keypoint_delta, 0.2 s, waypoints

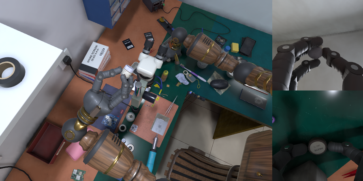R 228 953 571, -4 100 0, -96 -4 -27, 33, tips 0 -27 128, 23 94 136, 0 24 130, -23 94 136. L -22 465 227, 64 -52 57, -77 -47 43, 21, tips 0 16 145, 23 -1 142, 0 -23 148, -23 0 142. Camera 954, 3 93 36, 100 -4 0

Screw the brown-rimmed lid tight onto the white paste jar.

R497506500500499499511501503t500504500i500505495m500497499r500506495 L499501501512506494489492507t500482493i500499500m500531487r500500500
